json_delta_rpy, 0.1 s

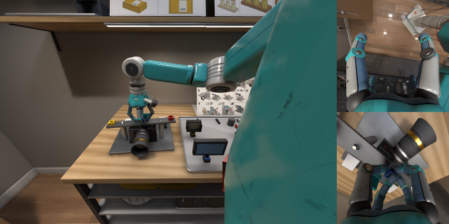R 463 -350 125, 3 -2 -100, 77 64 1, 30, tips 0 -21 121, 17 0 120, 0 22 122, 6 0 107. L 324 425 627, 0 0 -100, 0 -100 0, 126, tips 0 73 123, 73 0 123, 0 -73 123, -73 0 123. Base. Head -55 28. Camera 128 -75 386, 51 -72 -47, -82 -57 0

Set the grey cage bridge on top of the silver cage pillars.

{"right": {"grip": 0.30, "ring": {"ring_x": -3.6, "ring_y": 0.0, "ring_z": 1.7}}}
